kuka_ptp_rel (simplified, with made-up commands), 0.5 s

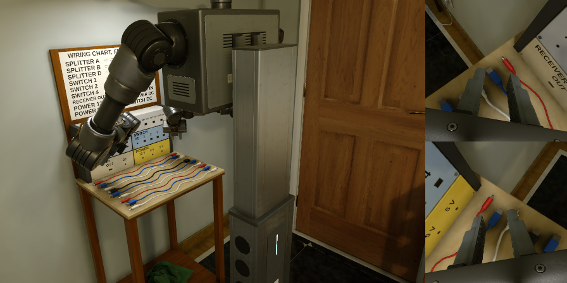R joints 31 18 -54 92 -25 -98 -65, 552 -194 127, 46 -42 -79, -69 -72 -2, 28. L joints 31 22 -60 96 -5 -97 -81, 549 202 132, 47 39 -79, 66 -76 2, 29. Torso joints 922. Base. Camera -638 748 656, 66 -67 -35, -72 -70 -3

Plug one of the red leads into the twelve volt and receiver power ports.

R: PTP_REL {A1 4.22, A2 -5.41, A3 -1.96, A4 -21.01, A5 7.62, A6 7.80, A7 8.56}
L: PTP_REL {A1 2.83, A2 -9.26, A3 1.47, A4 -23.39, A5 5.69, A6 5.43, A7 8.45}
